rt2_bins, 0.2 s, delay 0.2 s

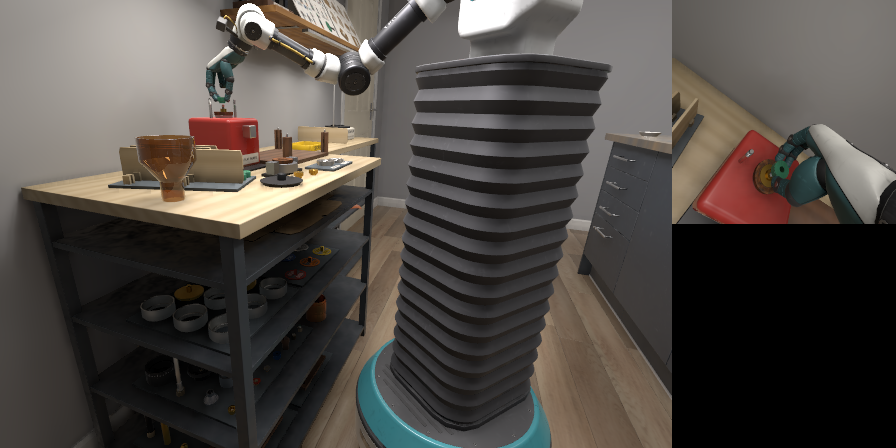R 502 -548 1049, 0 0 -100, 64 -77 0, 17, tips 15 31 124, 24 63 125, 7 63 125, -10 41 57, -22 41 52. Base. Camera 720 560 1025, -46 -83 -32, -88 48 2

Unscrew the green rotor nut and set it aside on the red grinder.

0 128 127 127 128 128 128 249 128 129 127 128 128 128 128 127 127 128 128 128 128 128 128 128 128 128
